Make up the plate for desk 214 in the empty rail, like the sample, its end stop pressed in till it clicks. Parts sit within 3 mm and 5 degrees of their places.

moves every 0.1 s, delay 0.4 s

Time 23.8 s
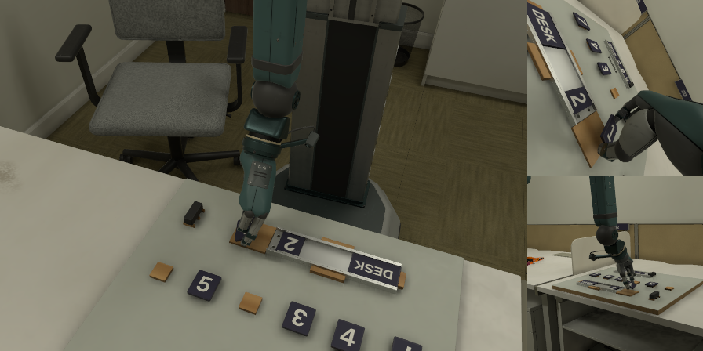C545 R494656378477597502490499401028t515517624i515574626m506544564e511517420

R501500500497514490500
R502500499497511492500
R503500498499506495500
R504500498
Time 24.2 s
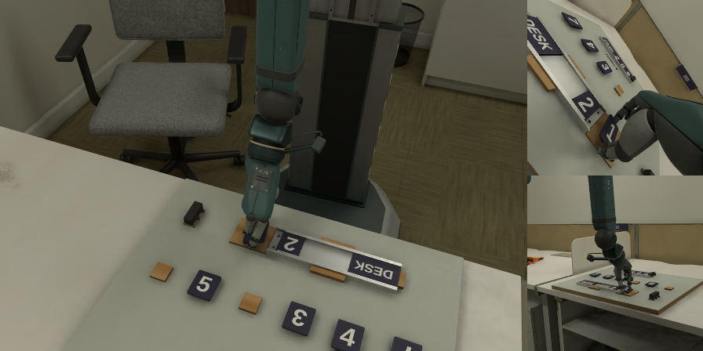C545 R496659379493600502470500405028t515517624i515574626m506544564e510520420

hold
R501500500499500500500
hold
R500500500500500500500
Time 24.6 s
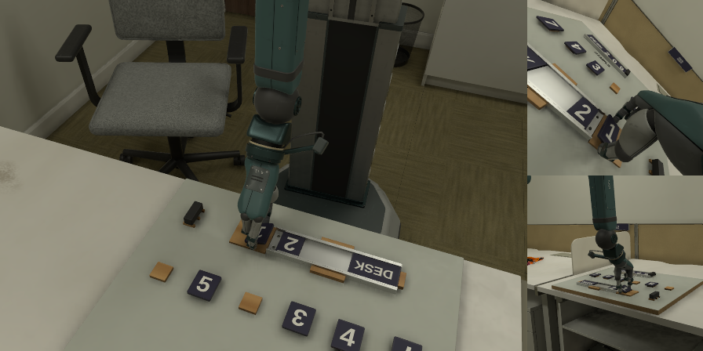C545 R497659378499600501463500407028t515517624i515574626m506544564e511519420

hold
Rt500505499i501494499
Rt500502500i500498500
Rt500499500i500501500
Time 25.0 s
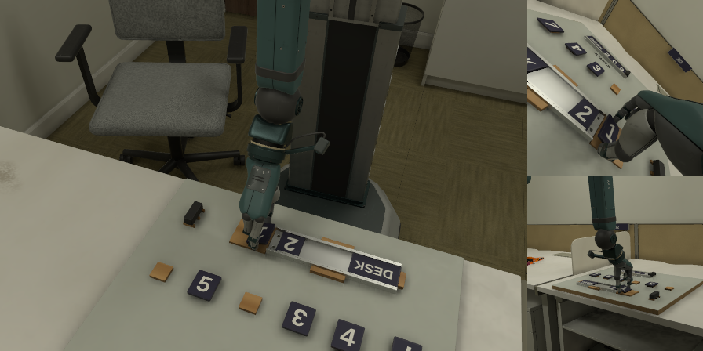C545 R497659378499600500463500407028t515517624i515574626m506544564e511520419

Rt500497500i500503500
Rt500495500i500505500
Rt500486500i500516500m500499504
R499500500499501500500t500489500i500513500m500500506
